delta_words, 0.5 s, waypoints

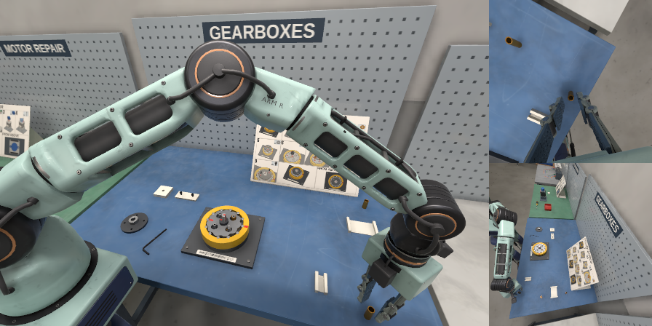R 262 524 240, 0 100 0, 44 0 -90, 32. Base. Camera 584, -2 54 84, 100 3 0

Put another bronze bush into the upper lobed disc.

R down 14 tipaway 0 B500500500
